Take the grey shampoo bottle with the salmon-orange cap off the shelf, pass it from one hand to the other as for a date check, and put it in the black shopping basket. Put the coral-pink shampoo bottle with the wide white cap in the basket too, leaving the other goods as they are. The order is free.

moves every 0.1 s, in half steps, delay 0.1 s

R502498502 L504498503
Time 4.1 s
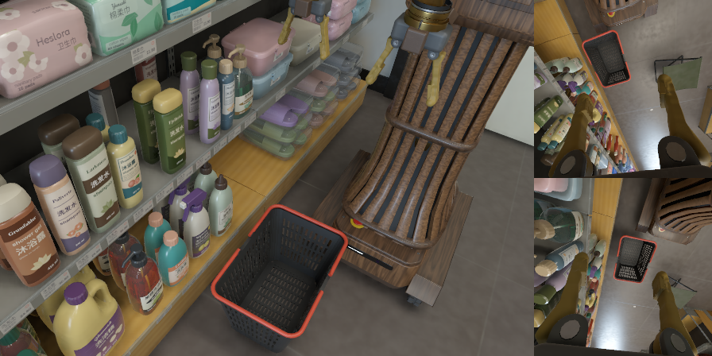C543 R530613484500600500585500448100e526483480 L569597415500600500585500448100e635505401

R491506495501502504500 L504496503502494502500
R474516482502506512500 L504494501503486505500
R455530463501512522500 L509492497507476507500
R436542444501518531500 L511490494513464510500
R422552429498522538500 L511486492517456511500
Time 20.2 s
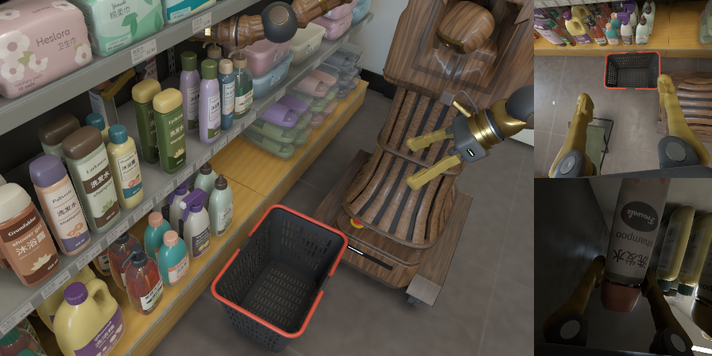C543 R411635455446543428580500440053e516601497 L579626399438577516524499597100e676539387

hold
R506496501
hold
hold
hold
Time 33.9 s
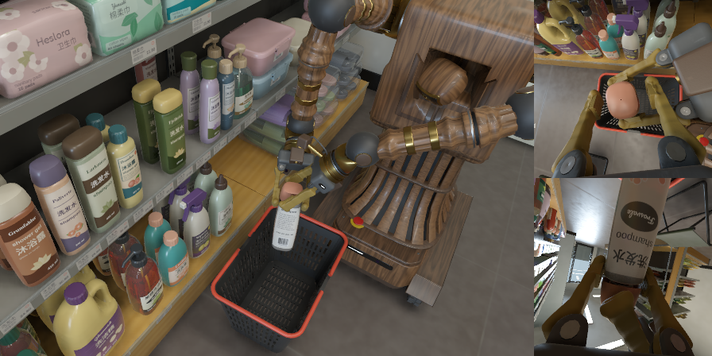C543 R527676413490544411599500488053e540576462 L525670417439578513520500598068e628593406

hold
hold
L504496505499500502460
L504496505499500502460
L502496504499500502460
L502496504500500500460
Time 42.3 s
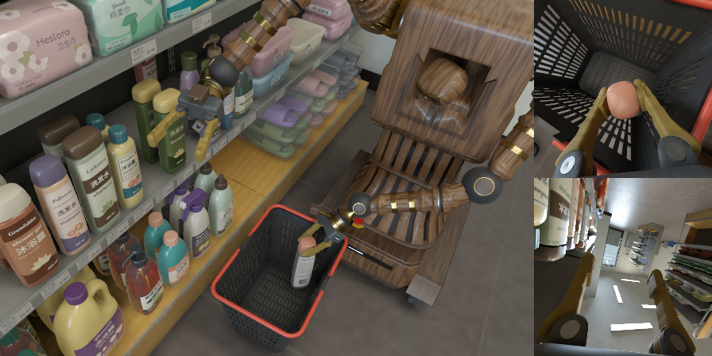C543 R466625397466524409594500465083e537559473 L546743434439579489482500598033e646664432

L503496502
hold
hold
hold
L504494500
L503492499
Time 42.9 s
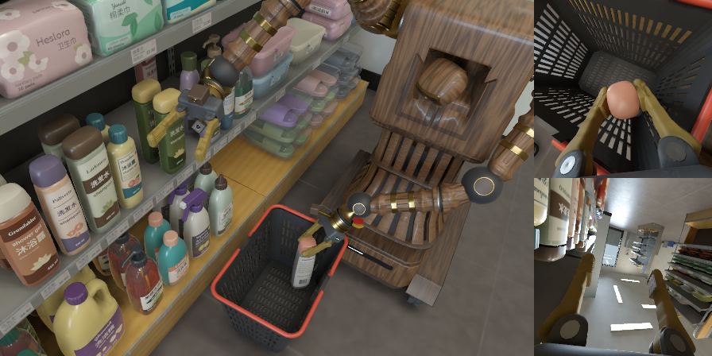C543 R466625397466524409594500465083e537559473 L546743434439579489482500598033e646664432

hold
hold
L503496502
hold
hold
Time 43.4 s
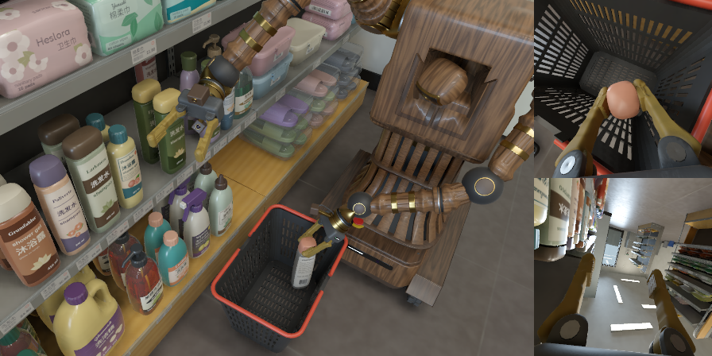C543 R466625397466524409594500465083e537559473 L546743434439579489482500598033e647664432

L503498502
L503504502
L503508502
L504510505
L504510505
L502510504
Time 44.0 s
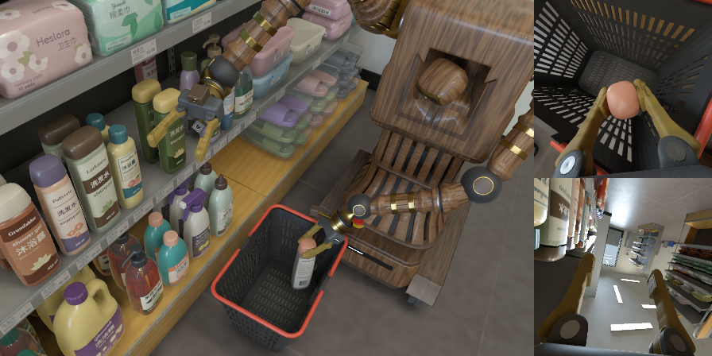C543 R466625397466524409594500465083e537559473 L547745433440579489482500598033e646664433

L503510502
L503508502
L503496502
hold
hold
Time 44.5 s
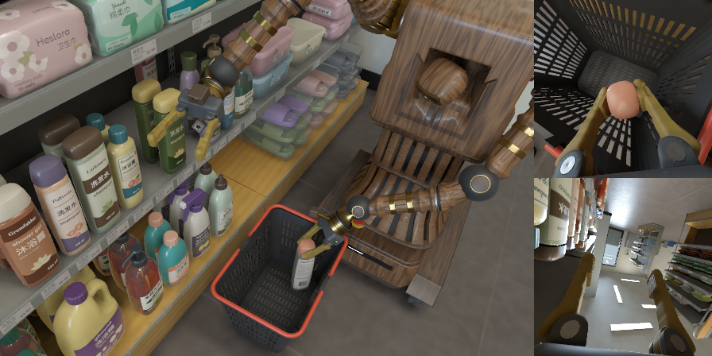C543 R466625397466524409594500465083e537559473 L546746434439578488482501598033e645664434

hold
hold
hold
L503496502500500500538
hold
hold
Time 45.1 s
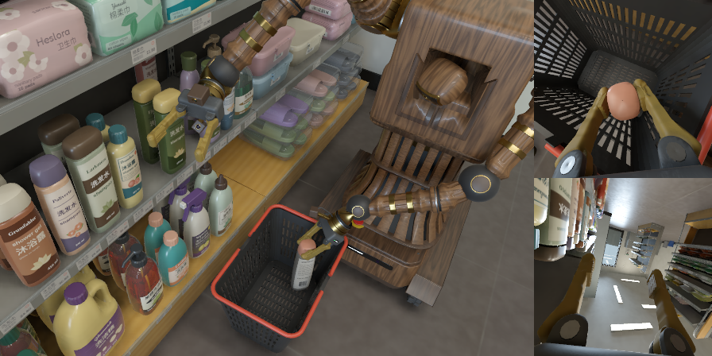C543 R466625397466524409594500465083e537559473 L546746434439579489482500598041e645664434

hold
hold
hold
hold
L507484504
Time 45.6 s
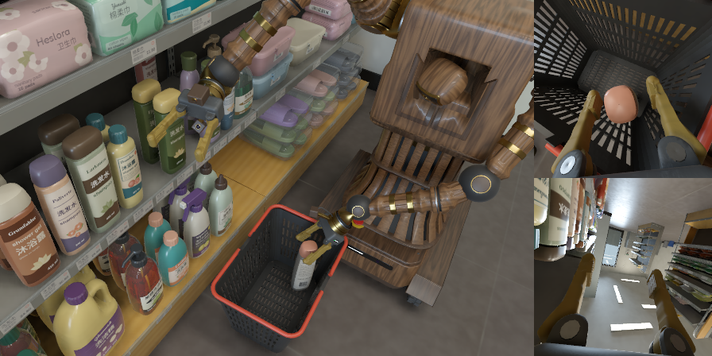C543 R466625397466524409594500465083e537559473 L546746434439579489482500598071e645664434

L512466502
L523440504
L535420504
L554410498499500497500
L572406490
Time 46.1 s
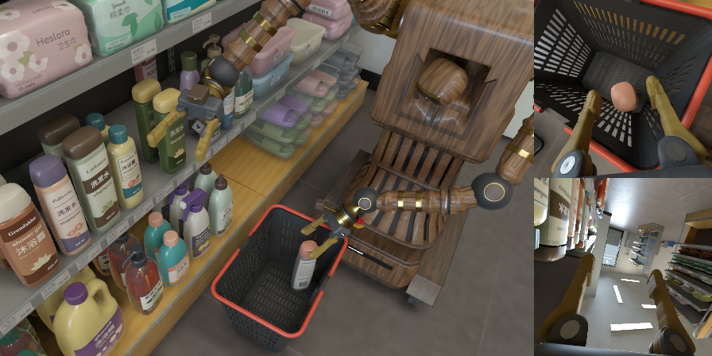C543 R466625397466524409594500465083e537559473 L550736434439579488482501598071e651664428

L586406482499498497500e583488430
L593406477e589484433
L596408472e589476436
L597410467e589468436
L593412465500502500500e589462440
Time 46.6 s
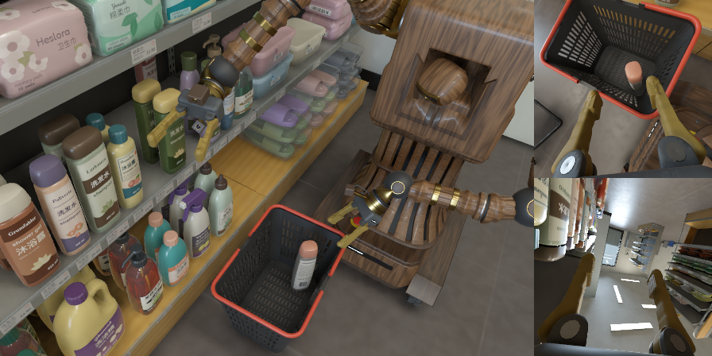C543 R466625397467524409594500465083e537559473 L567718430440579487481501598071e669662414

L590416466
L578428473501502503500
L563442478
L542462487
L523480492
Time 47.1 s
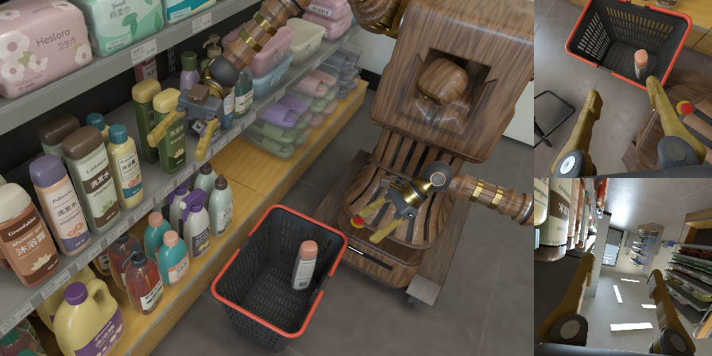C543 R466625397466524409594500465083e537559473 L582704424439579488482501598071e686654404

hold
hold
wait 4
L501502503
hold
hold
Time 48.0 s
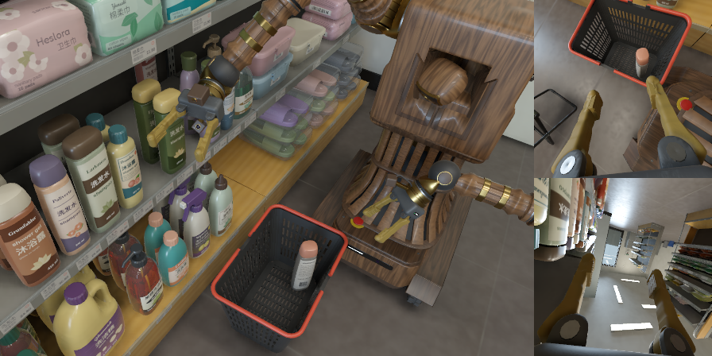C543 R466625397466524409594500465083e537559473 L585701423439579488482501598071e689653402

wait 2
L499496502
L499492502
Re489518487 L499486502e494486499
R502500504e486516485 L502478501e496478500
Re484514484 L502472501e496470500
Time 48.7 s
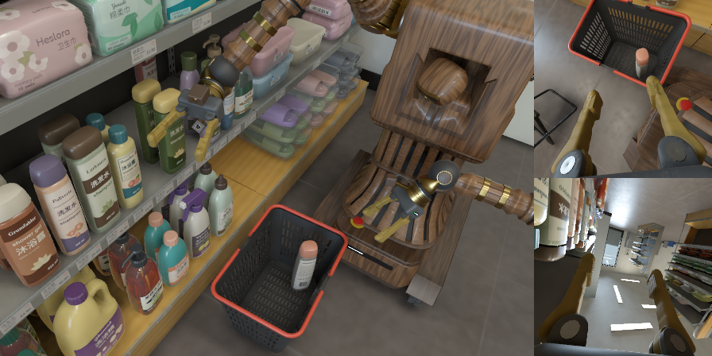C543 R466625397466524409594500465083e537559473 L585701423439579488482501598071e688653402

Re482512483 L502466501e496464500
Re480512482 L501460503e494458499
Re480510482 L501454503e494452499
Re480510482 L501450503e494448499
Re480510482 L502446501e495444497
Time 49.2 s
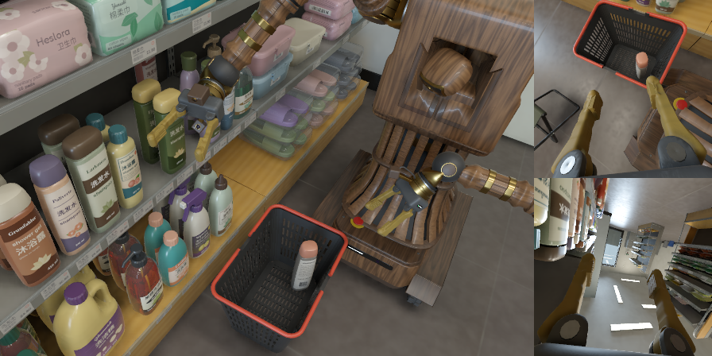C543 R466625398466524409594500465083e535556471 L585695423439579488482501598071e689646402

Re480510482 L502444501e495444497
Re482512483 L502442501e495442497
Re481512485 L501442503e495442497
Re483512486 L501442503e495442497
Re485512487 L501444503e494442499
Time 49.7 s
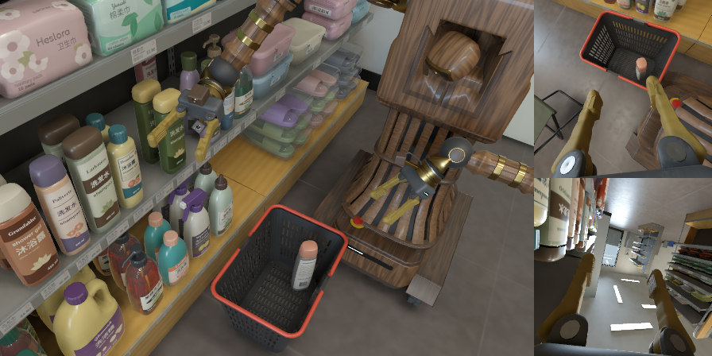C543 R466625398467524409594500465083e532554469 L585684423439579488482501598071e689635402

Re485514487 L501446503e494442499
Re485514489 L501450503e494444499
R503498502e487516490 L501454503e494450499
Re491518492 L501460503e494456499
Re492520493 L502466501e495464497
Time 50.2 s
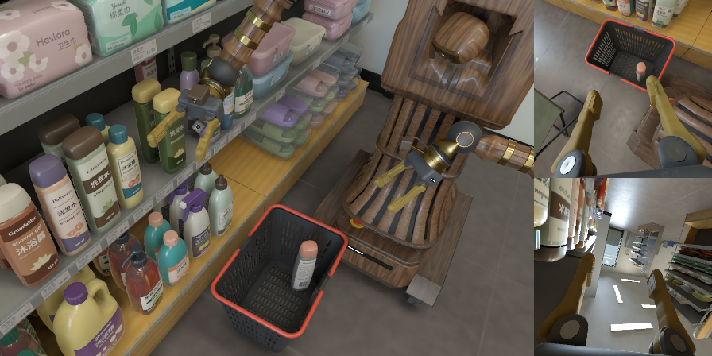C543 R466625398466524409594500465083e530551468 L585672423439579488482501598071e689624403

Re494520494 L502474501e495470497
L502480501e495478497
R502496504
hold
hold
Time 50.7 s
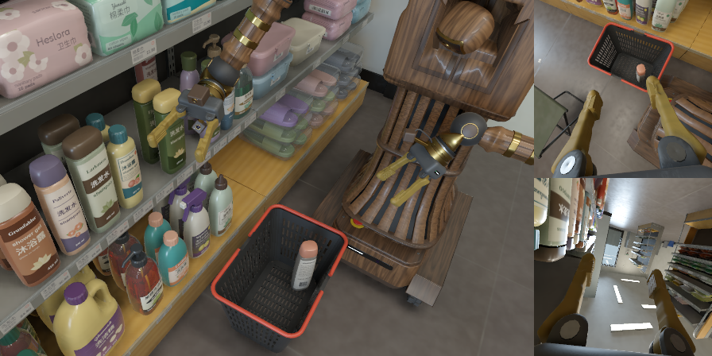C543 R466625397466524409594500465083e529551467 L585667423439579488482501598071e689619403

hold
Re503528490
Re523538472
R503498502e542552455
Re558562446
Re557574447
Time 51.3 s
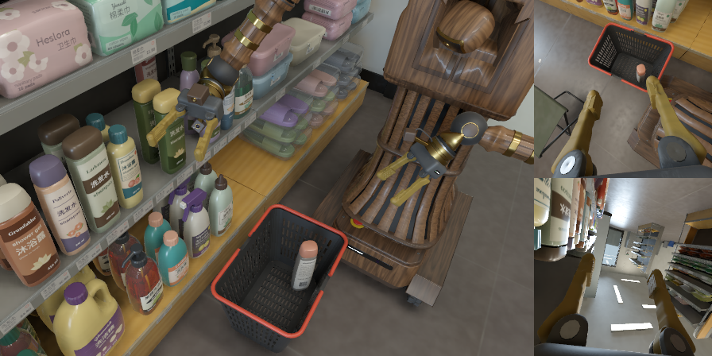C543 R466625398467525409594500465083e532552464 L585667423439579488482501598071e689618403

Re560582451
R503496502e558586459 Le494494499
Re554590469
Re547592478
Re545594486
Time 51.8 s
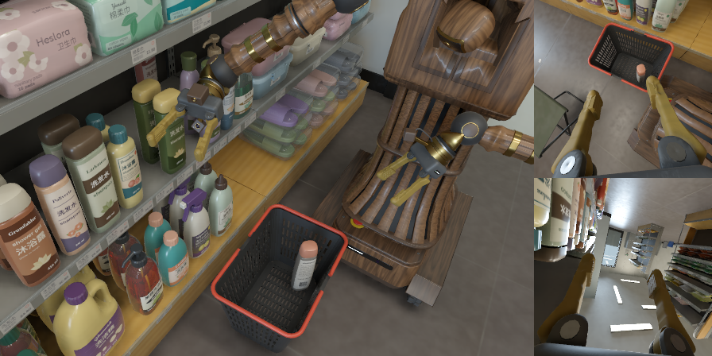C543 R466625398467525409594500466083e545564454 L585667423439579488482501598071e689618403

Re538598494
Re531598502
Re529598510
Re521598516
Re517594523
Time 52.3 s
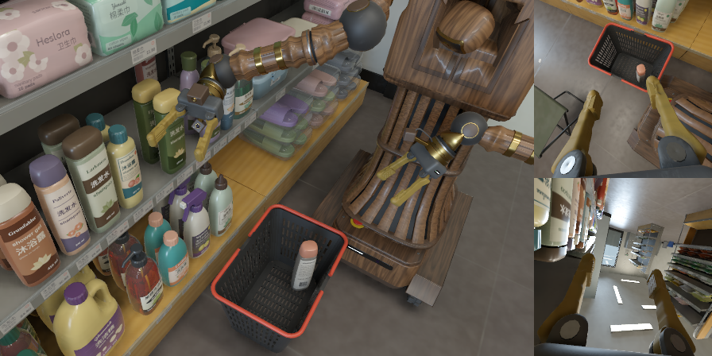C543 R466625398467525409594500466083e555581451 L585667423439579488482501598071e689618403

R502496501e510594531
Re502592538
Re499590543
Re493586549
Re487580552
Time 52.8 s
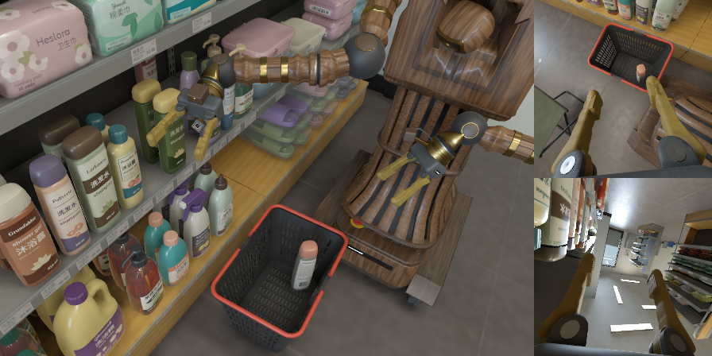C543 R466625398467525409594500465083e560599456 L585667423439579488482501598071e689618403

Re481576558
Re479560553
R503498502
hold
hold
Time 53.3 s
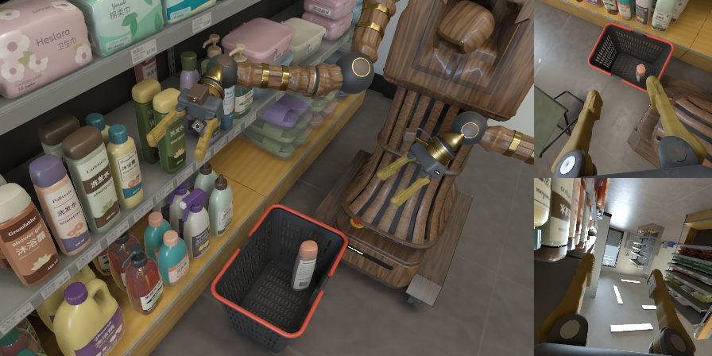C543 R466625398467525409594500465083e559613465 L585667423439579488482500598071e689618403

hold
hold
R494490522496508502504
R486482545495516504500
R475472573494526506500e514512503
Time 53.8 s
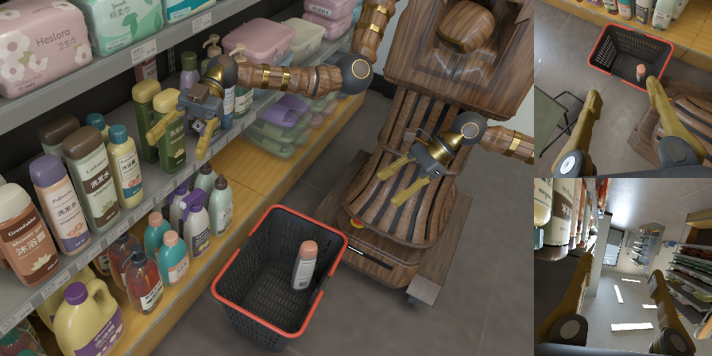C543 R466625399465524410593500464087e560614466 L585667423439579488482501598071e689618403

R467468591493532508500e518514505
R460466599495536509500e512512507
R455468599494536510500e506508506
R450474596497536510500e497504505
R443480592498536508500e488500505
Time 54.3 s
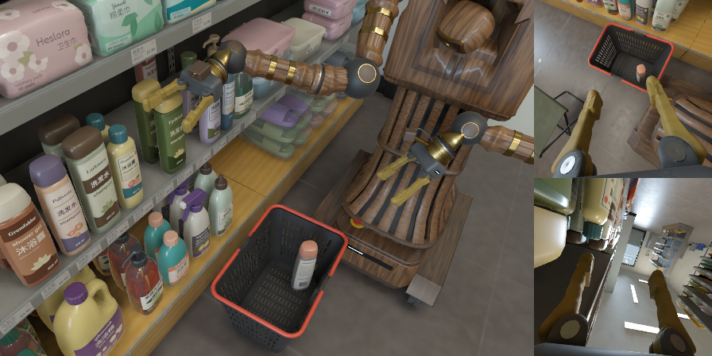C543 R458619416444518419583504444087e564617467 L585667423439578488482501598071e689618403

R436486588500538504500e480496503
R430488580500538504500e472490500
R426492573501540503500e466486499
R423492567502540501500
R422494564502540501500
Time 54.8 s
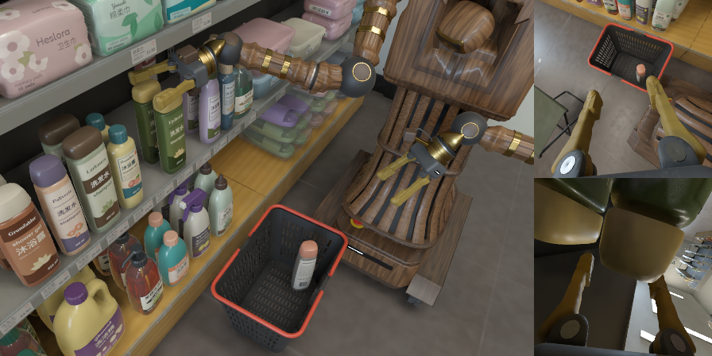C543 R444617433425516436565506424087e562617467 L585667423439579488482500598071e689619403

R420494565502540501500
R421496566502538501500e450470499
R423494571502538501500e446470502
R430492580502536501500e448474507
R436490585502534501500e449474508
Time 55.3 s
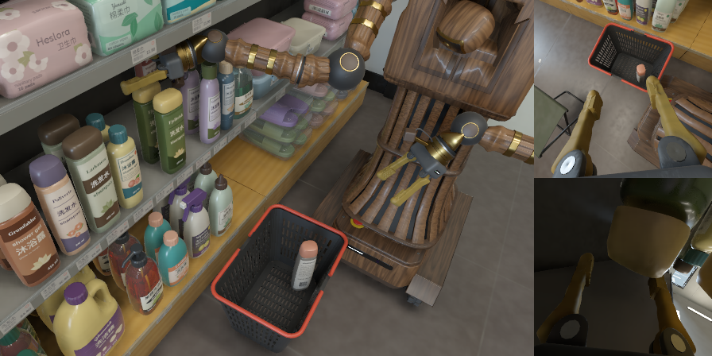C543 R428616446410516459543507410087e554611466 L585667423439578488482501598071e689618403

R445490589501532503500
R455492592501530503500
R466492593501528503500
R475492594501526503500
R482492596501526503500
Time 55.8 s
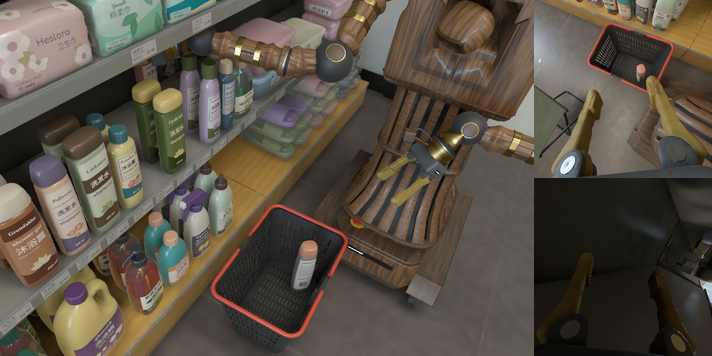C543 R417614463403514479523509403087e547608467 L585667423439579488482501598071e689618403

R490494598501528503500e482494508
R499496598501528503500e487498506
R506500600501528503500e490500506
R511502603500526500500e494498503
R514506602498528499500
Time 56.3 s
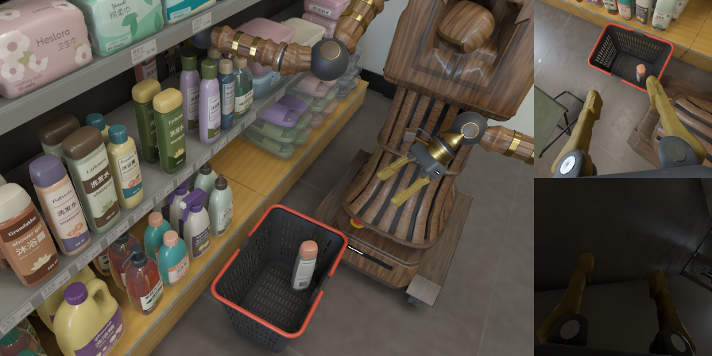C543 R416614482401512497504509401087e545607469 L585667423439579488482501598071e689618403

R518512602497528498500
R523516598495530497500
R523520582493528496500
R520518562494524494500
R513512537496516495500
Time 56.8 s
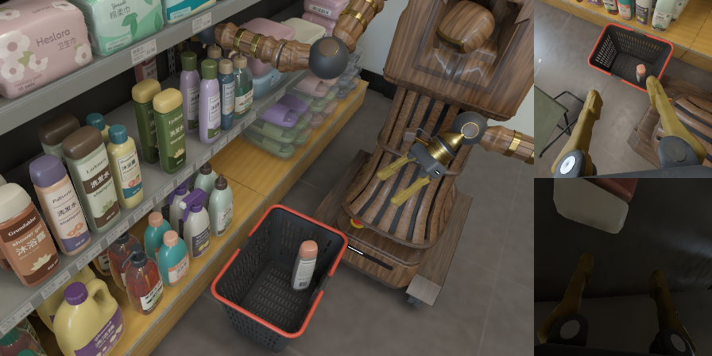C543 R419617501402514516485507401087e544606468 L585667423439578488482501598071e689618403

hold
R504502509498504499500
hold
hold
hold
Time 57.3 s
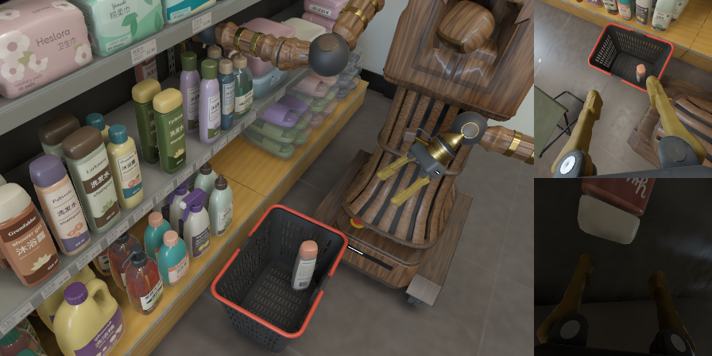C543 R420618504403516521480505402087e544604466 L585667423439579488482501598071e689618403

R504500509495504502500
R509502517490510501500
R511510525487514499500
R511518529486518497500
R509532533489518491500
R506542533490518485500
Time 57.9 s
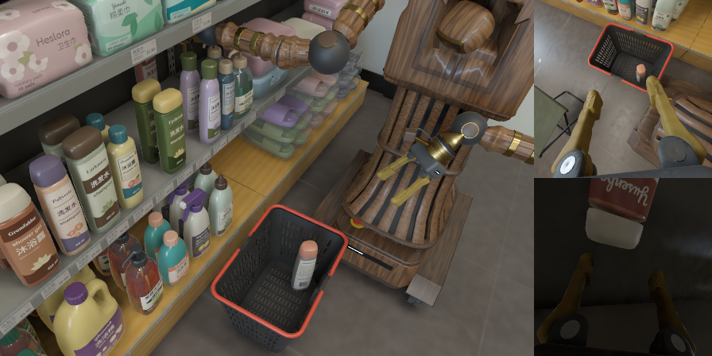C543 R421620507405517526474499404087e543601465 L585667423439578488482501598071e689618403

R507550529493514480500
R505554524493510475500
R505550516495506476500
R503542511496502479500
R503528506
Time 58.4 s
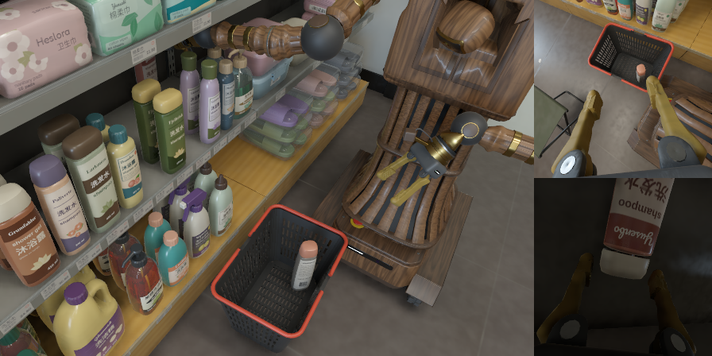C543 R422629513411531533465499406087e538592464 L585667423439578488482501598071e689618403

hold
hold
hold
hold
R503500502500500500460
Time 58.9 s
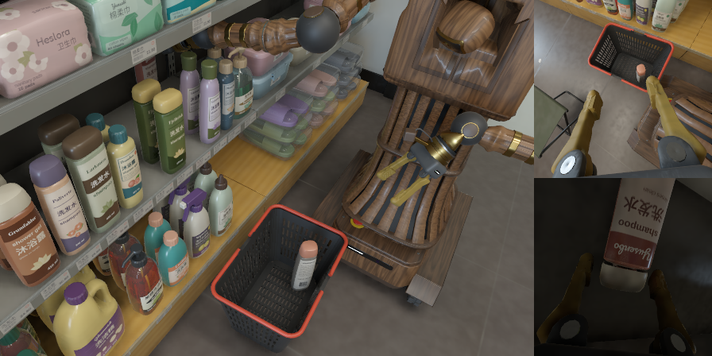C543 R422633513413536533465500407087e535589465 L585667423439579488482501598071e689618403

R503500502500500500460
R503500502500500500460
R501498503500500500460
R501498503500500500490
R501498503500500500490
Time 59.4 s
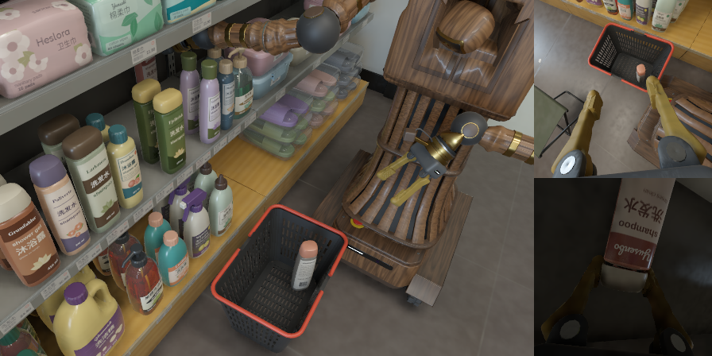C543 R422633513413536533465500407056e535589465 L585667423439579488482501598071e689618403

R502498504500500500490
hold
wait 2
R502498501
hold
hold
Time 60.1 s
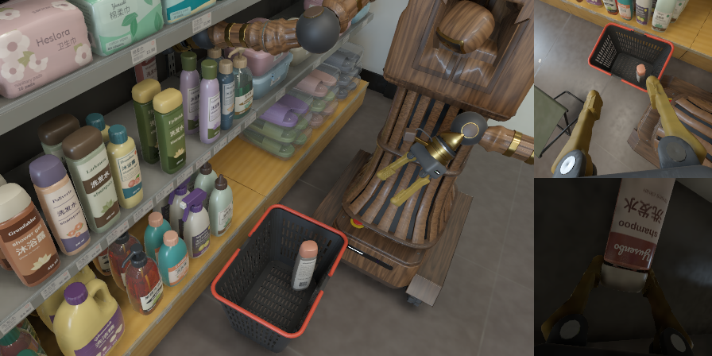C543 R422633513413536533465500406056e535589465 L585667423439579488482501598071e689618403

hold
R499488490501494503500
R495480476500486504500e509518500
R493472464501478507500e515532502
R491470458501472507500
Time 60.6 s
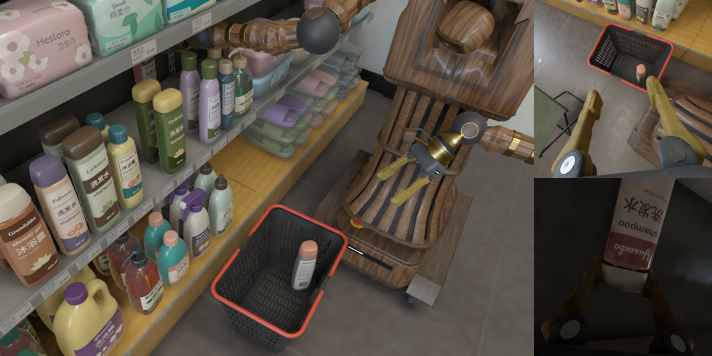C543 R422632512412535531467500406056e536590465 L585667423439579488482501598071e689618403

R493474455501468507500
R492476454501466507500
R493482452502464505500
R491484451502462504500
R487488446502460501500e494536527
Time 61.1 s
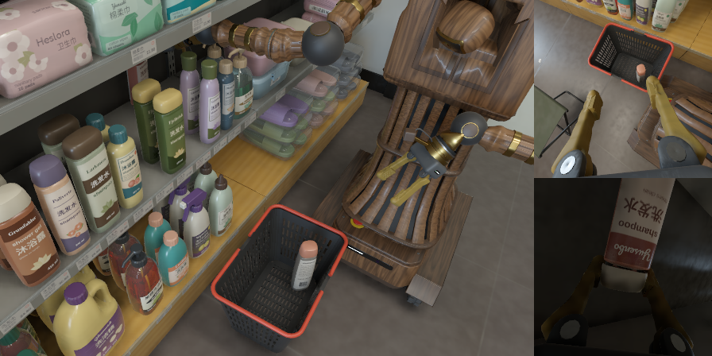C543 R420628502406531511488499401056e540597466 L585667423439579488482501598071e689618403

R481492444502458501500e485530531
R476500436501456498500e476522535
R474504428502456497500e469512535
R477500415503458495500e468502528
R483498405503460495500e472494521
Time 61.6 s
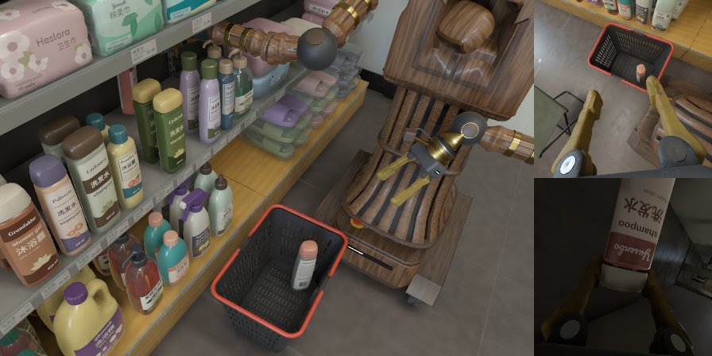C543 R415627490406531484517500401056e537603471 L585667423439579488482501598071e689618403

R492492401502464497500e480490511
R500486399502468501500e489490503
R506484400500472504500e495490497
R512480398497476505500e498492495
R514476402494478506500
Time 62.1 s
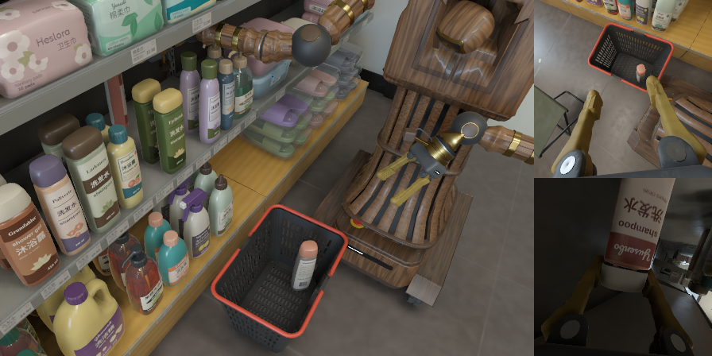C543 R413626470414533462541502409056e534602473 L585667423439579488482501598071e689619403

R519472405492478507500
R525470411491476508500
R534472416491472511500
R544476426496470511500e511510497
R551484435500470509500e513516498
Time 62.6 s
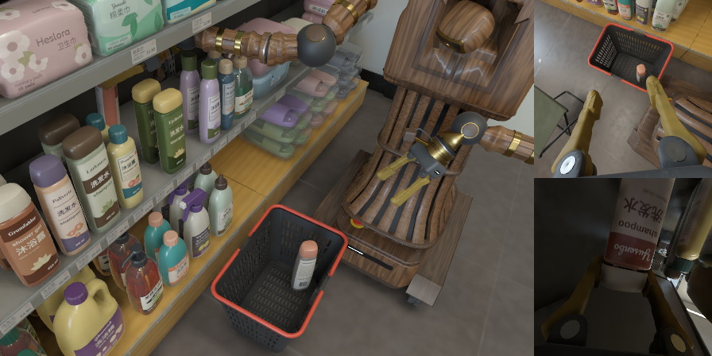C543 R417622450420527447555500417056e536600470 L585667423439579488482501598071e689618403

R557490440503470506500e515516497
R559496444504472505500e517512494
R561496449505474503500e520510493
R561498454505478503500
R558496459503480502500
